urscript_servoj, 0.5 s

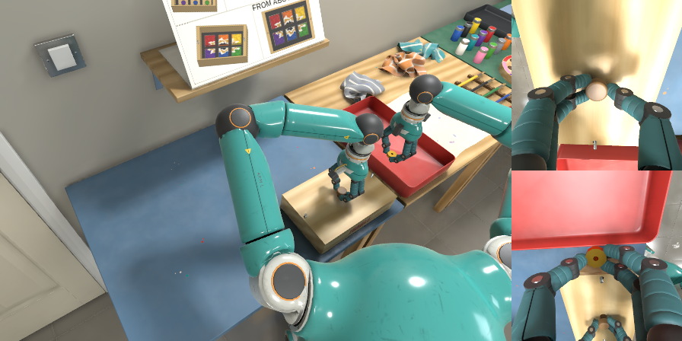R joints 122 68 -65 104 104 -102 -143, 499 -161 117, 0 0 -100, -87 -49 0, 17, tips 0 -20 146, 12 16 146, -12 12 147. L joints 143 49 -87 113 -66 82 121, 394 10 87, -3 2 -100, 88 48 -1, 18, tips 0 20 144, 12 -15 146, -12 -15 146. Torso joints 314. Base. Camera -139 320 862, 62 -8 -78, -8 -100 3
servoj([2.1331, 1.1792, -1.1260, 1.8209, 1.8214, -1.7826, -2.4882]) # right
rq_move(221) # right
set_thumb([0.000, -0.020, 0.146]) # right
set_index([0.012, 0.016, 0.146]) # right
set_middle([-0.012, 0.012, 0.147]) # right
servoj([2.4960, 0.8527, -1.5150, 1.9794, -1.1448, 1.4379, 2.1082]) # left
rq_move(219) # left
set_thumb([0.000, 0.020, 0.144]) # left
set_index([0.012, -0.015, 0.146]) # left
set_middle([-0.012, -0.015, 0.146]) # left
set_torso([0.314])
set_base([0.000, 0.000, 0.0000])

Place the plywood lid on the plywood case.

servoj([2.1411, 1.1129, -1.1192, 1.9155, 1.8291, -1.7580, -2.3292]) # right
rq_move(250) # right
set_thumb([0.000, -0.012, 0.143]) # right
set_index([0.012, 0.011, 0.144]) # right
set_middle([-0.012, 0.006, 0.145]) # right
servoj([2.4923, 0.8498, -1.5188, 1.9806, -1.1497, 1.4347, 2.1098]) # left
rq_move(249) # left
set_thumb([0.000, 0.002, 0.137]) # left
set_index([0.012, -0.004, 0.142]) # left
set_middle([-0.012, -0.001, 0.140]) # left
set_base([0.000, 0.000, 0.0002])
